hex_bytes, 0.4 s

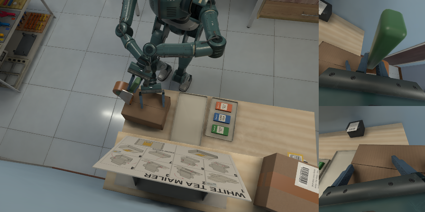R -114 1099 430, 4 54 -84, -100 0 -4, 110. L -198 920 450, -48 53 -70, -86 -43 26, 22. Base. Camera 1228, -6 93 36, 100 7 0

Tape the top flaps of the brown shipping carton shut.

80385269E78F80985300081F79D7EB7F87F17D6FFF800800800
